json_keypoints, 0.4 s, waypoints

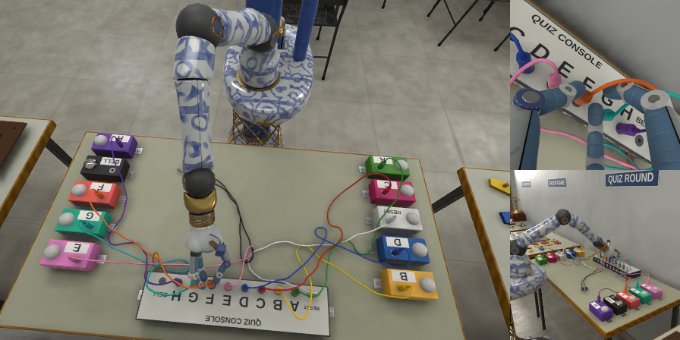R 766 -79 116, 75 11 -65, 15 -99 0, 21, tips 0 -21 146, 16 10 146, -14 9 146. Base. Camera 857 23 844, -49 -1 -87, -7 100 3
{"arm": {"points": [676.5, -93.1, 194.3, 763.2, -59.0, 115.9, 769.4, -99.9, 116.0], "thumb": [0.0, -20.6, 146.4], "index": [15.6, 9.6, 146.1], "middle": [-14.5, 9.2, 146.2]}, "base": [0.0, 0.0, 0.000]}

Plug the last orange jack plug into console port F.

{"arm": {"points": [679.1, -90.7, 195.0, 766.4, -62.6, 116.3, 770.7, -90.5, 116.2], "thumb": [0.0, -14.0, 146.5], "index": [10.2, 5.5, 146.6], "middle": [-8.9, 4.8, 146.4]}}
